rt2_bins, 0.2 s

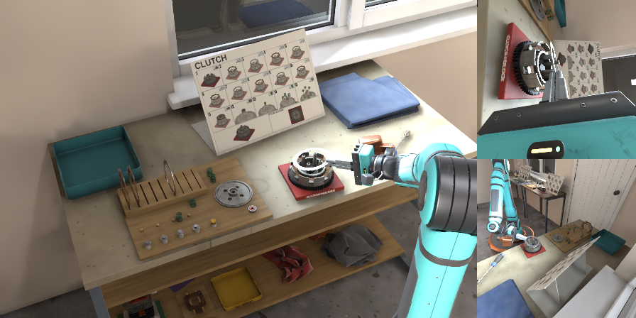R 535 -294 93, 92 33 -21, 20 7 98, 0. Camera -161 671 1103, 57 -50 -65, -68 -74 -2

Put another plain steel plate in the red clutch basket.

0 128 128 120 128 128 128 255
